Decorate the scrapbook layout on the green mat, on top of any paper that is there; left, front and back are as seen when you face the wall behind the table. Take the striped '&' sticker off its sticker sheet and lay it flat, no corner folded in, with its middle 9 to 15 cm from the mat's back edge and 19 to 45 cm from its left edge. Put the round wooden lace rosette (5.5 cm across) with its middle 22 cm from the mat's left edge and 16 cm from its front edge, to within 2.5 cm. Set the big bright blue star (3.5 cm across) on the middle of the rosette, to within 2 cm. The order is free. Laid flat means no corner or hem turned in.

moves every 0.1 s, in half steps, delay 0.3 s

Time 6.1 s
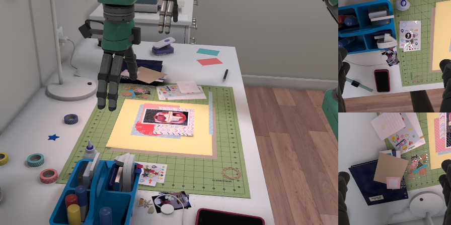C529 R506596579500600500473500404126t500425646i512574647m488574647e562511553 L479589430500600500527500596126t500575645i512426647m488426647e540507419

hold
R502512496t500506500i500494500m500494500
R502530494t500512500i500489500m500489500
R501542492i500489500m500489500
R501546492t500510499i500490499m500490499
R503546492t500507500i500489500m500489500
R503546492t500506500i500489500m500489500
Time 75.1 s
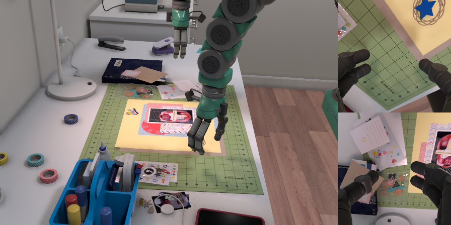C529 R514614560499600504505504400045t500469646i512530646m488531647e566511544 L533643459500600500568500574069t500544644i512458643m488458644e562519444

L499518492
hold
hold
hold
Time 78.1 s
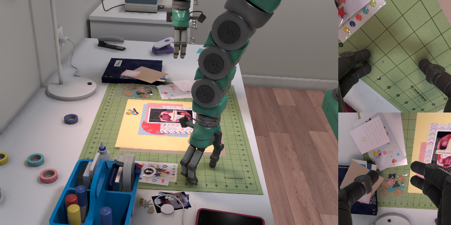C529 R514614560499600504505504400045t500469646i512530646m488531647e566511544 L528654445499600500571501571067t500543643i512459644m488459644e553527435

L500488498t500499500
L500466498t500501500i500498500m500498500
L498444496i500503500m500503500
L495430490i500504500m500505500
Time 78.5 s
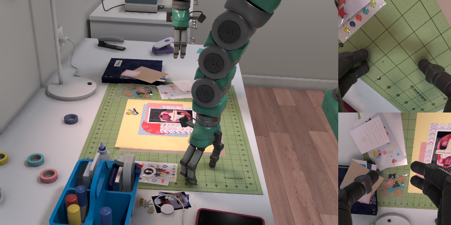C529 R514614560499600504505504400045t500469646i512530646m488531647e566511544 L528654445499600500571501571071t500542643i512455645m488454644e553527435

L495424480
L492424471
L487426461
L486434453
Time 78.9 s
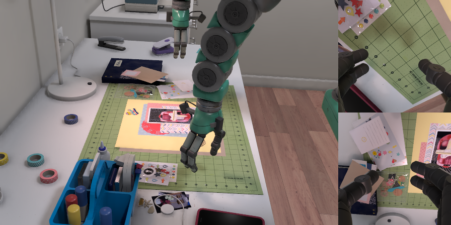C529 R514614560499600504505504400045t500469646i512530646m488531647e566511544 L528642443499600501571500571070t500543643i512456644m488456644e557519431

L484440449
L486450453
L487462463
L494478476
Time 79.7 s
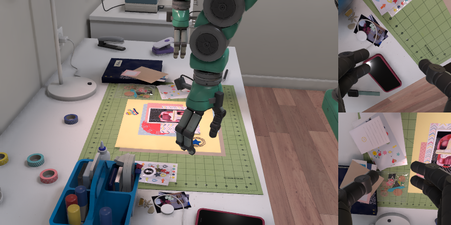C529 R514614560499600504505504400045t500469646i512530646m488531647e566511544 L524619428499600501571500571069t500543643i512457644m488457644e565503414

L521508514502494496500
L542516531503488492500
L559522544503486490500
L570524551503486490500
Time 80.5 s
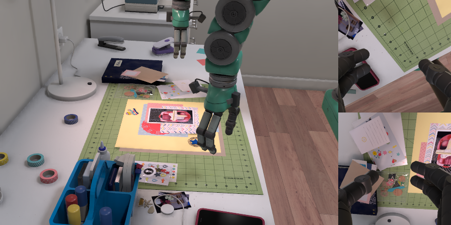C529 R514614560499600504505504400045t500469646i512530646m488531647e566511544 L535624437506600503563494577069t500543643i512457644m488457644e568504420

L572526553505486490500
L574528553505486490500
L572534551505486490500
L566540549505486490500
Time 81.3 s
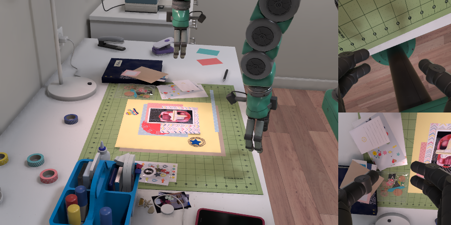C529 R514614560499600504505504400045t500469646i512530646m488531647e566511544 L568638461519597512542481589069t500543643i512457644m488457644e574511433

L504534506
L502524502
L502516500
L502510500
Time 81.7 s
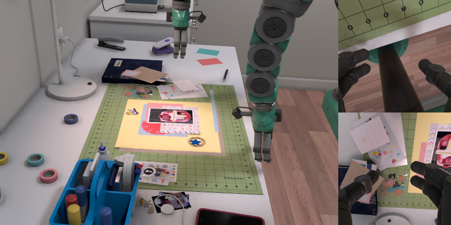C529 R514614560499600504505504400045t500469646i512530646m488531647e566511544 L574649465524596516534476591069t500543643i512457644m488457644e568521437

L500504500
hold
Li500501500
hold
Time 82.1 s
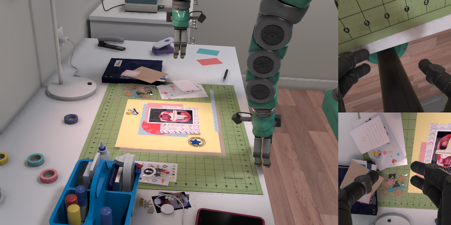C529 R514614560499600504505504400045t500469646i512530646m488531647e566511544 L574652465523596516534476591069t500543643i512458644m488457644e565524437

hold
L494504500
L488504497
L482502495502500500500
L477502494i500498501
L475502492i500496501
L473502492i500494501
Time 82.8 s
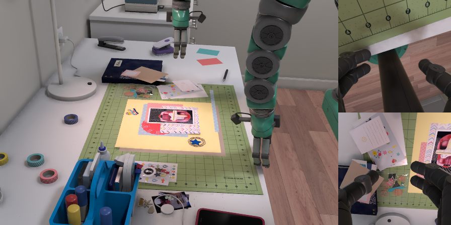C529 R514614560499600504505504400045t500469646i512530646m488531647e566511544 L573652465523596516534477591067t500543643i512460643m488457644e565524437

L475502492i500493501
L477502494i500491501
L484500495i500490501
L488502497i500490501
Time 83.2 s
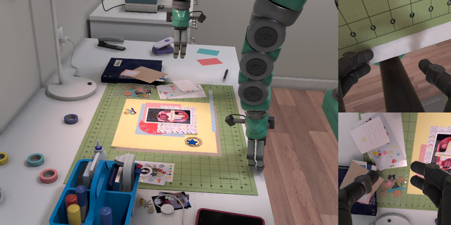C529 R514614560499600504505504400045t500469646i512530646m488531647e566511544 L569652463524596516533476591066t500543643i512463643m488457644e562525435

L494502498i500490501
Li500489501
hold
Li500489500
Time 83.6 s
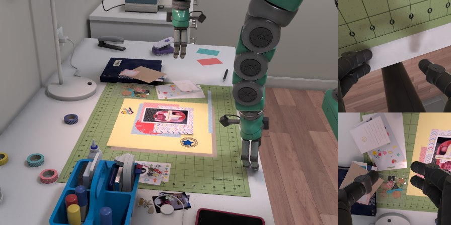C529 R514614560499600504505504400045t500469646i512530646m488531647e566511544 L566652462524596517533476591067t500543643i512462644m488457644e560525434

Li500489500
L500500498t500504503i500484503m500497503
L500488498t500510503i500478502m500491502
L500472498500500500500t500510502i500475501m500490502
L498452498496500504500i500479499
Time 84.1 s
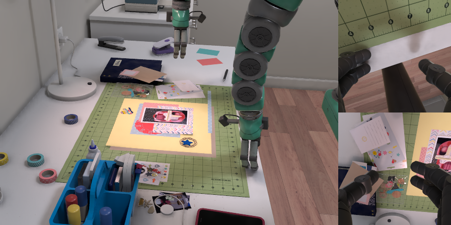C529 R514614560499600504505504400045t500469646i512530646m488531647e566511544 L565652462523596517534476591068t500543643i512459644m488457644e561525434

L493434492495500508500i500496500
L484420479493500511500i500509501e557432486
L469416464493502511500i500513501e550434474
L452428447493502509500
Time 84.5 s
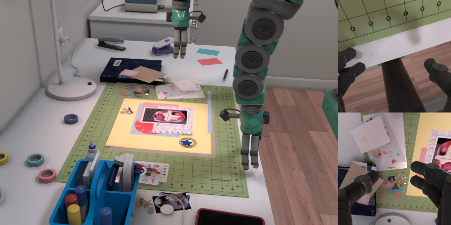C529 R514614560499600504505504400045t500469646i512530646m488531647e566511544 L565646462522596516534478591094t500553645i512436646m488448647e565520434

L441442436493502509500
L433452431493500511500i500502500
L436460429491500511500
L443468436491502511500
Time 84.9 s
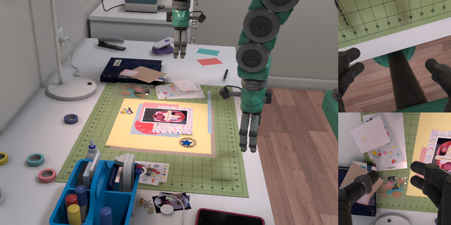C529 R514614560499600504505504400045t500469646i512530646m488531647e566511544 L559629454514598511536485592090t500553645i512445646m488447647e576506429

L452474447491502511500
L463480461491500511500
L476486474493500511500
L487492487
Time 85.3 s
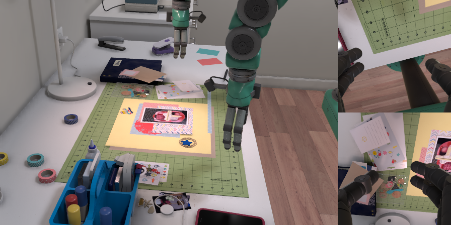C529 R514614560499600504505504400045t500469646i512530646m488531647e566511544 L546620439507600506537492592090t500554645i512447646m488447647e577500422

hold
L500500502498500500500
hold
L500500500
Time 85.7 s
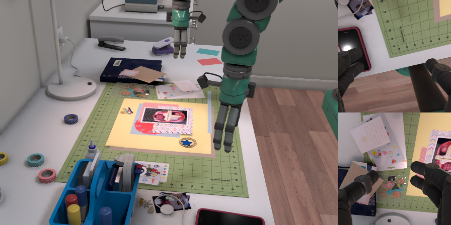C529 R514614560499600504505504400045t500469646i512530646m488531647e566511544 L540617433500600501538499593090t500554645i512447646m488447647e579499421

hold
hold
hold
hold
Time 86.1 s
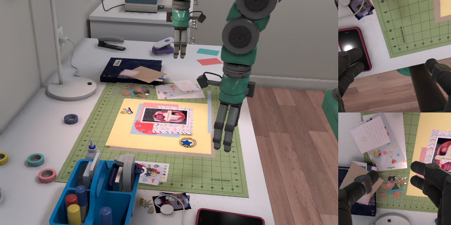C529 R514614560499600504505504400045t500469646i512530646m488531647e566511544 L540617433500600500538500593090t500554645i512447646m488447647e579499422

hold
hold
hold
hold
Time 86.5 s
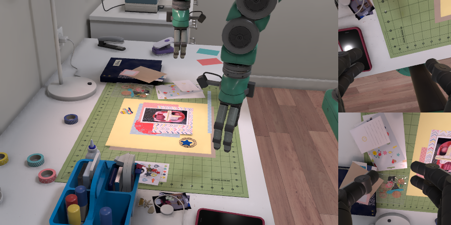C529 R514614560499600504505504400045t500469646i512530646m488531647e566511544 L540617433500600500538500593090t500554645i512447646m488447647e579499422

hold
hold
hold
hold
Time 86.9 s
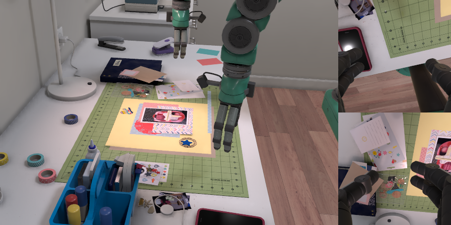C529 R514614560499600504505504400045t500469646i512530646m488531647e566511544 L540617433500600500538500593090t500554645i512447646m488447647e579499422

done
